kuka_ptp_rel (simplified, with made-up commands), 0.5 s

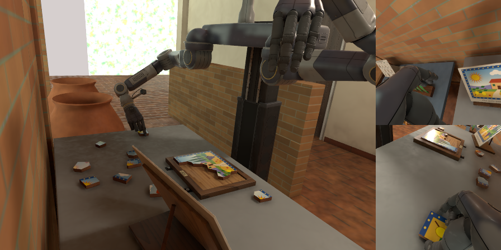R joints 94 81 -120 79 123 -79 -98, 245 -408 16, -31 6 -95, 19 98 0, 33, tips 15 13 124, 15 78 126, 6 43 74, -10 40 66, -21 39 60. L joints 81 103 -43 98 81 -109 44, 402 410 443, 0 0 -100, -87 -50 0, 96, tips 15 12 123, 21 -106 124, 4 -106 125, -13 -107 122, -28 -104 102. Torso joints 582. Base. Camera 829 689 475, -59 -74 -32, -79 61 6

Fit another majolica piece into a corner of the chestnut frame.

R: PTP_REL {A1 1.68, A2 4.17, A3 0.38, A4 10.14, A5 1.38, A6 3.01, A7 6.08}
R: GRIP(15.0)
R: SET_thumb({thumb_x 0.8, thumb_y 14.6, thumb_z -3.1})
R: SET_index({index_x 1.5, index_y -12.6, index_z -3.1})
R: SET_middle({middle_x 0.0, middle_y 0.1, middle_z -5.7})
R: SET_ring({ring_x 0.1, ring_y -0.1, ring_z -4.8})
R: SET_little({little_x 0.7, little_y 0.6, little_z -4.6})
L: PTP_REL {A1 0.05, A2 -0.07, A3 0.01, A4 0.04, A5 -0.01, A6 0.02, A7 -0.03}
